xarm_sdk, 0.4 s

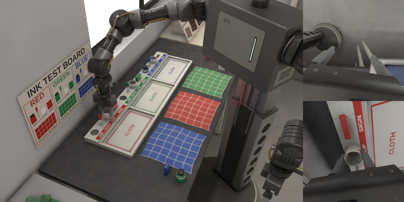R 517 -420 61, 0 0 -100, -50 86 0, 47. L 328 401 222, 0 0 -100, 94 33 0, 110. Base. Camera 955 609 1075, -44 -62 -65, -82 57 0
right.set_servo_cartesian([517.0, -420.2, 61.4, 179.9, 0.0, -149.7])
right.set_gripper_position(364)
left.set_servo_cartesian([328.0, 400.7, 222.1, 180.0, 0.2, 109.4])
left.set_gripper_position(850)
base.move(0.0, 0.0, 0.0)

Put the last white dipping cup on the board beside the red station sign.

right.set_servo_cartesian([517.2, -420.2, 51.0, 179.9, 0.0, -149.8])
right.set_gripper_position(336)
left.set_servo_cartesian([327.9, 400.7, 222.0, 180.0, 0.2, 109.4])
